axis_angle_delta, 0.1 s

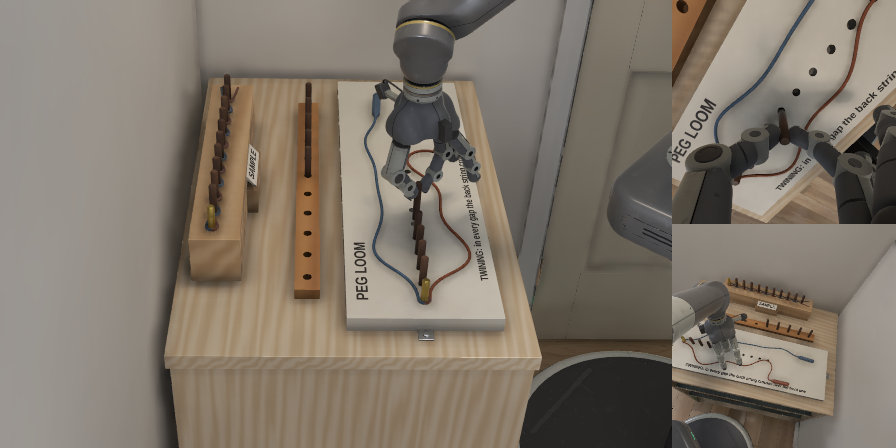R 412 328 909, -1 -5 -100, -23 -97 5, 6, tips 0 -15 175, 30 101 174, 0 14 177, -30 95 176. Base. Camera -327 1425 1862, 50 -60 -62, -76 -65 2

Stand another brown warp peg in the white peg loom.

position: 0.0 0.0 -0.3; gripper: 0.0; thumb: 0.0 1.3 -0.6; index: 0.0 0.0 0.0; middle: 0.0 -2.1 -0.9; ring: 0.0 0.0 0.0
base: 0.0 0.0 0.0
